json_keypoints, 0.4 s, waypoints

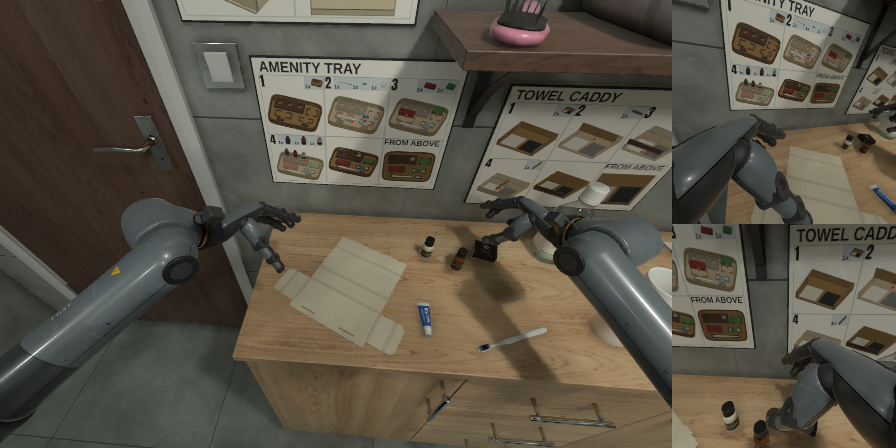R 609 -279 931, 24 58 -78, 97 -21 14, 66, tips 17 15 123, 29 103 124, 6 92 124, -13 38 59. L 498 143 960, 0 -71 -71, -100 0 1, 96, tips 17 13 122, 29 -106 123, 6 -107 125, -18 -107 121. Base. Camera 131 8 1387, 70 7 -71, 10 -100 0
{"right": {"points": [579.6, -348.6, 1024.1, 567.0, -269.4, 924.9, 650.4, -287.9, 937.1], "thumb": [16.7, 14.7, 123.5], "index": [28.8, 103.2, 124.4], "middle": [5.6, 91.8, 124.1], "ring": [-13.0, 37.8, 59.5]}, "left": {"points": [498.3, 227.6, 1045.4, 439.9, 142.7, 960.9, 555.9, 143.2, 959.8], "thumb": [16.9, 12.7, 121.9], "index": [29.1, -106.0, 123.5], "middle": [5.6, -106.9, 124.6], "ring": [-18.0, -107.0, 121.0]}, "base": [0.0, 0.0, 0.000]}

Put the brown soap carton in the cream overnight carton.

{"right": {"points": [604.9, -414.3, 967.3, 592.6, -334.3, 868.8, 675.6, -352.2, 881.4], "thumb": [16.9, 15.0, 122.9], "index": [29.1, 103.0, 124.5], "ring": [-12.7, 37.3, 59.5]}, "left": {"points": [498.4, 227.7, 1045.3, 439.9, 142.8, 960.7, 555.9, 143.3, 959.7], "thumb": [16.8, 12.6, 122.0], "index": [29.1, -105.9, 123.5]}}
